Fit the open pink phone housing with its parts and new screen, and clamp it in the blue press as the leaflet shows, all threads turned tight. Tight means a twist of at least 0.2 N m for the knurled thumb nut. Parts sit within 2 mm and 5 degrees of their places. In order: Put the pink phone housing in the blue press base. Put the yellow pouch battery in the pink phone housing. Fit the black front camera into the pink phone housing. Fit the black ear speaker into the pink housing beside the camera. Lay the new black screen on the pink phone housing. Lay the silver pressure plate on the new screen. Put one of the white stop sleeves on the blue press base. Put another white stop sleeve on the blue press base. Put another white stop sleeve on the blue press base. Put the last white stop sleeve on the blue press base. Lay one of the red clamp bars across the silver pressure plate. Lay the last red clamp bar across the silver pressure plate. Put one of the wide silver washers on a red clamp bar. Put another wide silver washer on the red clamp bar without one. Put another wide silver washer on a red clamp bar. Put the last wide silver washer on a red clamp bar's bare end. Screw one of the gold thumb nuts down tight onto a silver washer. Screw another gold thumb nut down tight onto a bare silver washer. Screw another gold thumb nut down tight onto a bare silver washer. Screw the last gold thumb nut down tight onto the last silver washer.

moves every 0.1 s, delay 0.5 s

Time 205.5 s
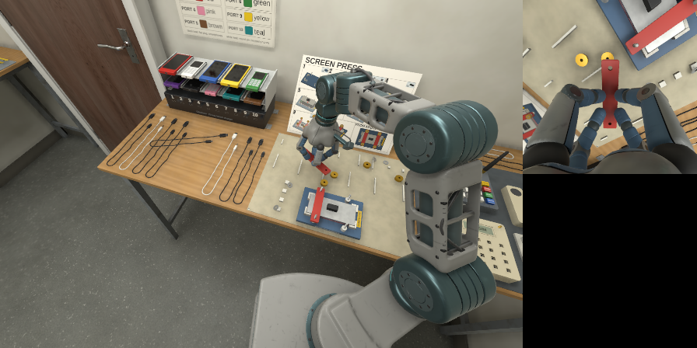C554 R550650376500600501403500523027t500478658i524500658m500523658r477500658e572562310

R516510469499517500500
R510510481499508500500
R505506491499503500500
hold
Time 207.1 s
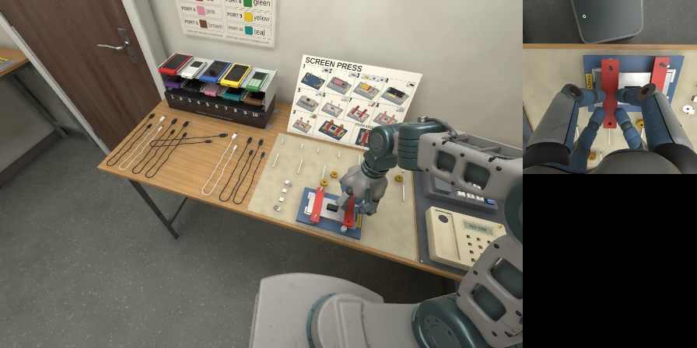C554 R571654336499600499455501589027t500478658i524500658m500523658r477500658e584553276

hold
hold
R500504500
R500509500
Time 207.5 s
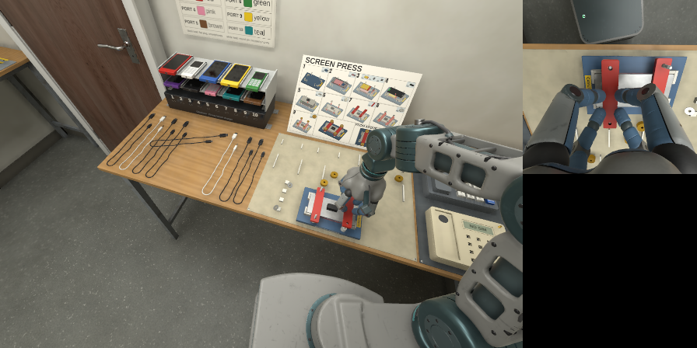C554 R571656336499600499455501589027t500478658i524500658m500523658r477500658e584553277

R500511500
R500510500
R500508500
R500506500
hold
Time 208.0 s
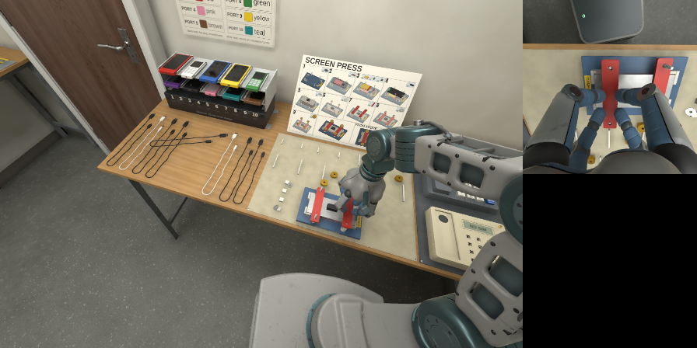C554 R571657336499600499455500589027t500478658i524500658m500523658r477500658e584553277

R500501500
hold
hold
Rt500512494i483500491m500483491r517500491
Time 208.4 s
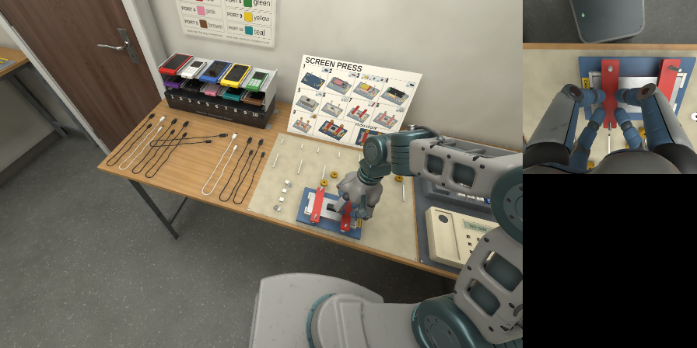C554 R571661336499600499455501589027t500478658i524500658m500523658r477500658e583554279

R500500500500500500500t500504497i492500495m500492495r508500495
Rt500496499i502500499m500502499r497500499
R500500500t500493500i506500500m500506500r493500500
Rt500492501i506500501m500507501r492500501
Rt500495501r494500501
Rt500499500m500502500r498500500
hold
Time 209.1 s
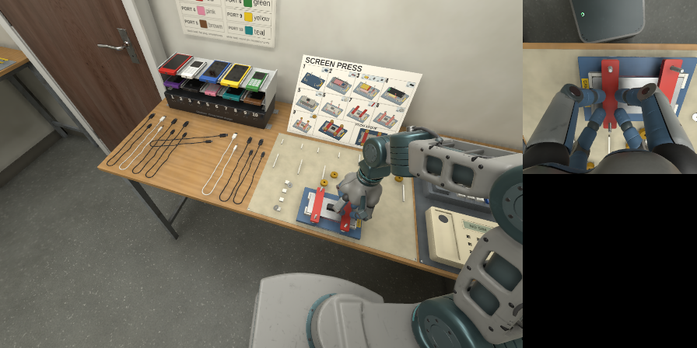C554 R571662336499600500455500589028t500477657i524500657m500524657r477500657e583554280

R500497500
R500491500
R500483500
R500477500
R500480500
